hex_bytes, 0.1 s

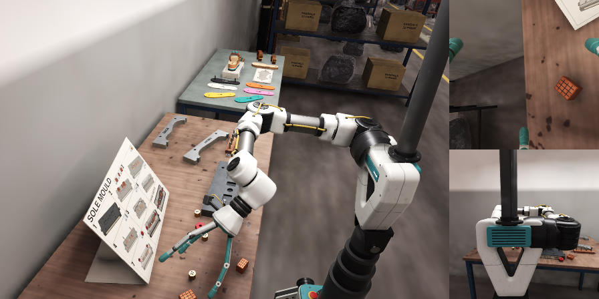R -56 738 543, -64 63 -44, 54 78 33, 175, tips 0 -96 200, 83 48 200, -83 48 200. Base. Camera 900, 4 55 84, 100 -7 0

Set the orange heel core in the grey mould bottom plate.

7FC800804800800800000800800800800800800800800800800800800
